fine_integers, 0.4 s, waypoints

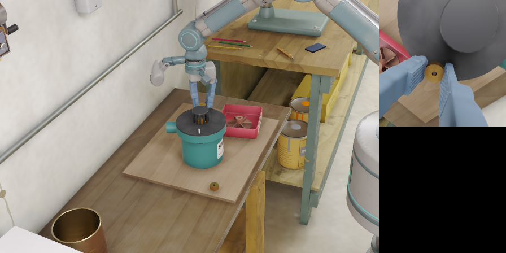R 662 96 169, -1 1 -100, 78 63 0, 24. Base. Camera -58 1294 1017, 45 -70 -55, -86 -50 -6
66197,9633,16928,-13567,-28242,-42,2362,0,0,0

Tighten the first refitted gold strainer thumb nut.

66397,9287,16928,-18499,-25301,100,29,-6,29,1
